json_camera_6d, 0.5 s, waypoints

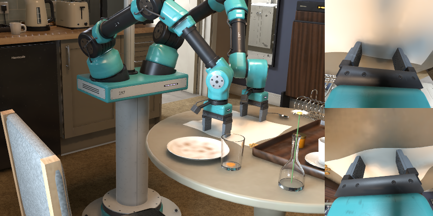R 196 80 1651, -2 96 29, -70 -22 68, 79. L 365 30 1830, -3 96 29, -71 -22 67, 79. Camera 554, 2 -96 -28
{"right": {"position": [0.196, 0.080, 1.651], "rotation": [-0.718, 0.188, -0.671, -0.696, -0.217, 0.684], "gripper": 0.079}, "left": {"position": [0.365, 0.030, 1.830], "rotation": [-0.705, 0.188, -0.683, -0.708, -0.221, 0.670], "gripper": 0.079}}

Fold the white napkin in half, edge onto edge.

{"right": {"position": [0.196, 0.086, 1.653], "rotation": [-0.711, 0.189, -0.677, -0.703, -0.208, 0.680], "gripper": 0.079}, "left": {"position": [0.364, 0.037, 1.832], "rotation": [-0.705, 0.187, -0.684, -0.708, -0.221, 0.670], "gripper": 0.079}}
